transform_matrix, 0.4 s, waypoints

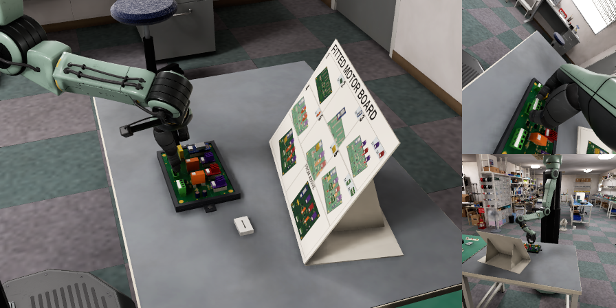R 408 -176 58, 13 -1 -99, 10 99 0, 13, tips 20 34 149, 21 79 150, 8 54 76, -13 51 67. Base. Camera 160 -1238 819, 28 77 -57, 93 -36 -4
matrix: -0.987 0.101 0.126 0.408 0.100 0.995 -0.015 -0.176 -0.127 -0.002 -0.992 0.058; gripper: 0.013; thumb: 0.020 0.034 0.149; index: 0.021 0.079 0.150; middle: 0.008 0.054 0.076; ring: -0.013 0.051 0.067
base: 0.000 0.000 0.000

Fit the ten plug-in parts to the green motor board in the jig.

matrix: -0.987 0.102 0.125 0.408 0.102 0.995 -0.011 -0.176 -0.126 0.002 -0.992 0.051; gripper: 0.000; thumb: 0.021 0.044 0.147; index: 0.022 0.070 0.148; ring: -0.013 0.051 0.068
